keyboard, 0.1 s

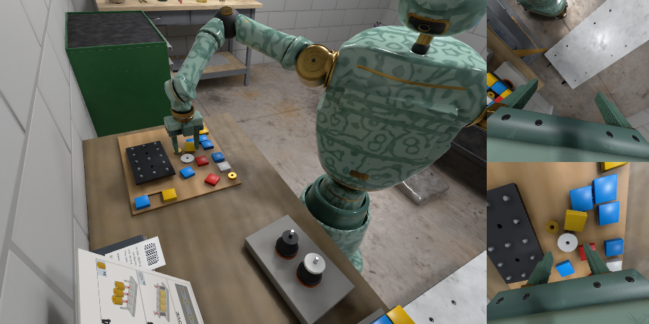R -152 558 682, 1 100 -1, 89 0 45, 58. L 612 368 142, 0 100 0, 92 0 -40, 110. Base. Camera 625, 5 67 74, 100 -7 0

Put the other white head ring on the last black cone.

R> a1 f4
